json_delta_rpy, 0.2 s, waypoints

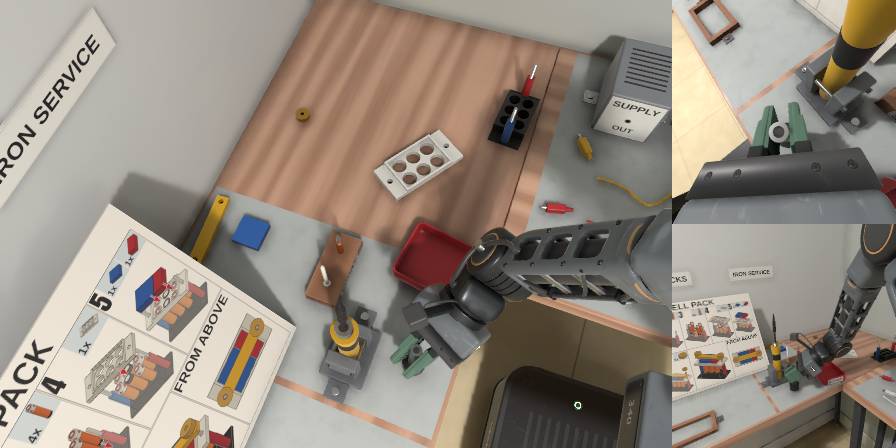R 490 -3 68, 42 69 -59, 85 -53 0, 15. Camera 480 141 828, 21 -36 -91, -94 -34 -8

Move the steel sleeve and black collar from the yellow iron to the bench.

{"arm": {"position": {"x": -1.0, "y": -0.5, "z": -15.8}, "rotation": {"roll": -0.1, "pitch": -0.1, "yaw": 1.3}, "grip": 0.00}}
